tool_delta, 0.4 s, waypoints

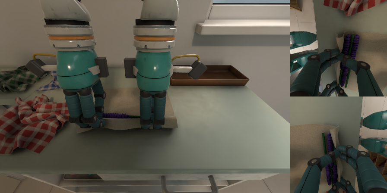R 12 201 145, 0 98 -17, -1 -17 -98, 0, tips 0 -4 142, 12 6 145, -12 7 145. L -108 201 147, -1 98 -19, 1 19 98, 0, tips 0 4 142, 12 -6 144, -12 -7 144. Base. Head 0 42. Camera 1049, 0 67 74, 100 0 0

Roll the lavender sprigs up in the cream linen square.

R500485496488500500500t500518489i500485493m500484492 L500516496512500500500t500484491i500514493m500515493
